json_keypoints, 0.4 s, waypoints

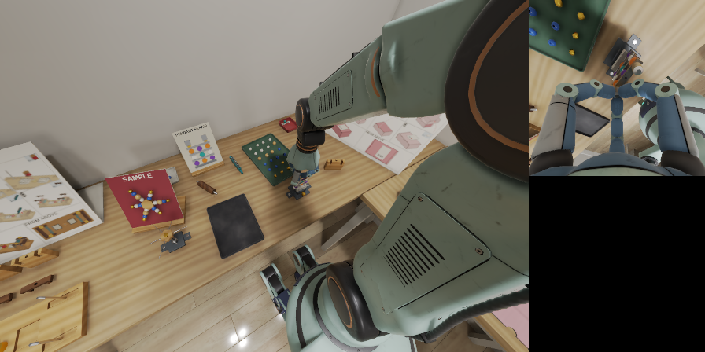R 291 -87 109, 0 -1 -100, -100 -10 0, 7, tips 0 -11 132, 10 5 132, -10 6 132. Base. Head -28 55. Camera 44 176 605, 51 -27 -82, -47 -88 0
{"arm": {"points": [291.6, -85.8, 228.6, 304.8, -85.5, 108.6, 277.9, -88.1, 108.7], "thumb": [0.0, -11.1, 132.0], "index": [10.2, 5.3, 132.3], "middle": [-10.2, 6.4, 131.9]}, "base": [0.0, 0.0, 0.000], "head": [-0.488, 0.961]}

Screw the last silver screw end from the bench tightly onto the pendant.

{"arm": {"points": [291.6, -86.0, 228.7, 307.9, -83.6, 108.6, 275.0, -90.1, 108.7], "thumb": [0.0, -14.4, 132.2], "index": [13.2, 7.3, 132.4], "middle": [-13.3, 8.4, 132.0]}}
